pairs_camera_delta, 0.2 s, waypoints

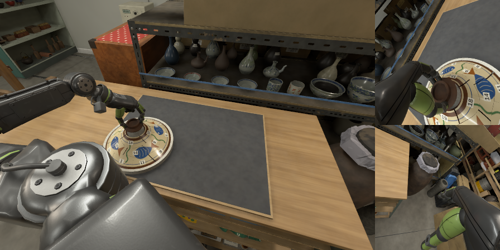R 470 241 85, 0 70 72, 71 -50 49, 96, tips 15 -12 123, 21 106 124, 4 106 125, -13 107 122, -28 104 102. L -214 -12 630, -1 70 71, -82 40 -41, 46, tips 15 -15 124, 24 -75 125, 6 -77 125, -10 -43 56, -22 -42 51. Base. Head 46 46. Camera 592, 0 -70 -72

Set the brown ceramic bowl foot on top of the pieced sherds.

R: position x=+0 y=-1 z=+1 rotation rx=-0.1 ry=-0.1 rz=+0.1 thumb thumb_x=+0 thumb_y=+0 thumb_z=+0 | L: position x=+1 y=+4 z=+3 rotation rx=-0.2 ry=+0.3 rz=+0.3 grip=-15 thumb thumb_x=+1 thumb_y=-12 thumb_z=-1 index index_x=-1 index_y=+7 index_z=-1 middle middle_x=+0 middle_y=+6 middle_z=-1 ring ring_x=+0 ring_y=+0 ring_z=+0 little little_x=+1 little_y=+1 little_z=+1 | base forward=+0 left=+0 turn_left=+0.0 | head pan=-0.1 tilt=+0.0
